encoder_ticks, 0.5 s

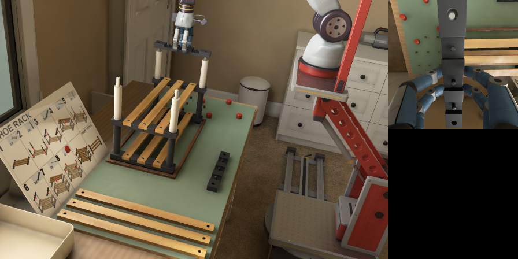R joints -14 36 99 -1 45 -75, 729 135 336, 0 -1 -100, 0 100 -1, 30, tips 19 -23 146, 18 23 146, -18 23 146, -18 -23 146. Torso joints 573. Base. Camera 332 1686 855, 17 -86 -49, -96 -25 11
1889,2454,3179,2036,2558,1189,30,19,-23,146,18,23,146,-18,23,146,-18,-23,146,573,0,0,2048

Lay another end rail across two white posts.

1889,2467,3184,2036,2540,1190,15,19,-5,139,18,-3,135,-18,-6,134,-18,4,135,573,0,0,2048
